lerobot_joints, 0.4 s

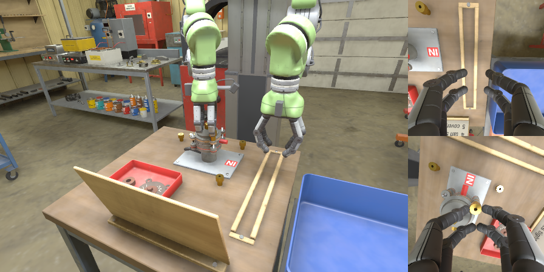R joints -30 3 35 80 104 165 115, 451 20 959, 0 0 -100, 94 34 0, 21, tips 18 -18 147, 18 18 147, -18 8 143, -18 -8 143. L joints 4 -19 56 78 117 152 23, 451 220 945, 0 0 -100, 0 100 0, 32, tips 18 24 147, 18 -24 146, -18 -23 146, -18 24 147. Torso joints 788. Base. Camera 973 296 1251, -77 -42 -47, -45 89 -5
{"right_j1.pos": -30.5, "right_j2.pos": 3.2, "right_j3.pos": 35.4, "right_j4.pos": 79.9, "right_j5.pos": 104.5, "right_j6.pos": 165.1, "right_j7.pos": 115.0, "right_grip.pos": 16, "right_thumb_x.pos": 18.3, "right_thumb_y.pos": -18.5, "right_thumb_z.pos": 146.6, "right_index_x.pos": 18.4, "right_index_y.pos": 18.2, "right_index_z.pos": 146.5, "right_middle_x.pos": -18.4, "right_middle_y.pos": 7.9, "right_middle_z.pos": 142.9, "right_ring_x.pos": -18.4, "right_ring_y.pos": -7.9, "right_ring_z.pos": 142.9, "left_j1.pos": 3.6, "left_j2.pos": -18.8, "left_j3.pos": 55.9, "left_j4.pos": 77.5, "left_j5.pos": 116.7, "left_j6.pos": 152.0, "left_j7.pos": 23.0, "left_grip.pos": 26, "left_thumb_x.pos": 18.3, "left_thumb_y.pos": 24.5, "left_thumb_z.pos": 146.9, "left_index_x.pos": 18.4, "left_index_y.pos": -23.8, "left_index_z.pos": 146.3, "left_middle_x.pos": -18.4, "left_middle_y.pos": -23.5, "left_middle_z.pos": 146.3, "left_ring_x.pos": -18.4, "left_ring_y.pos": 23.8, "left_ring_z.pos": 146.6, "t1.pos": 788.1, "forward.pos": 0.0, "left.pos": 0.0, "turn_left.pos": 0.0}

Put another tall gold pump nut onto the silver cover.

{"right_j1.pos": -28.2, "right_j2.pos": -7.2, "right_j3.pos": 58.1, "right_j4.pos": 67.5, "right_j5.pos": 105.0, "right_j6.pos": 164.5, "right_j7.pos": 107.6, "right_grip.pos": 25, "right_thumb_x.pos": 18.3, "right_thumb_y.pos": -23.9, "right_thumb_z.pos": 146.6, "right_index_x.pos": 18.4, "right_index_y.pos": 23.7, "right_index_z.pos": 146.5, "right_middle_x.pos": -18.4, "right_middle_y.pos": 22.3, "right_middle_z.pos": 145.9, "right_ring_x.pos": -18.4, "right_ring_y.pos": -22.3, "right_ring_z.pos": 145.9, "left_j1.pos": -3.1, "left_j2.pos": -12.0, "left_j3.pos": 48.6, "left_j4.pos": 75.3, "left_j5.pos": 121.5, "left_j6.pos": 145.9, "left_j7.pos": 24.5, "left_grip.pos": 25, "left_thumb_x.pos": 18.3, "left_thumb_y.pos": 24.6, "left_thumb_z.pos": 146.7, "left_index_x.pos": 18.4, "left_index_y.pos": -24.1, "left_index_z.pos": 146.3, "left_middle_x.pos": -18.4, "left_middle_y.pos": -23.8, "left_middle_z.pos": 146.4, "left_ring_x.pos": -18.4, "left_ring_y.pos": 24.5, "left_ring_z.pos": 146.3, "t1.pos": 788.0, "forward.pos": 0.0, "left.pos": 0.0, "turn_left.pos": 0.0}
